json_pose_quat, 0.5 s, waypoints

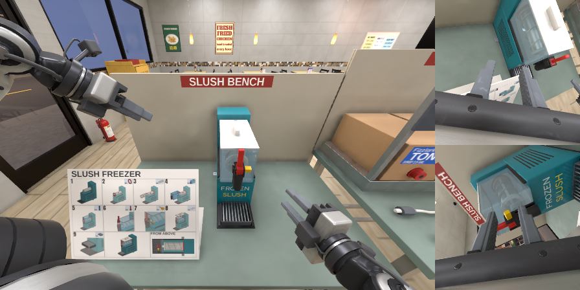R 423 2 253, 72 67 -17, -25 2 -97, 32. L 327 392 442, 70 -14 -70, 0 -98 19, 37. Base. Head 30 33. Camera 117 44 581, 73 42 -54, 50 -87 0
{"right": {"position": [0.423, 0.002, 0.253], "rotation": [0.610, -0.672, 0.368, -0.201], "gripper": 0.032}, "left": {"position": [0.327, 0.392, 0.442], "rotation": [0.089, 0.921, 0.038, 0.377], "gripper": 0.037}, "base": [0.000, 0.000, 0.000], "head": [0.523, 0.572]}

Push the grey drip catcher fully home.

{"right": {"position": [0.438, 0.088, 0.257], "rotation": [0.677, -0.546, 0.325, -0.372]}}
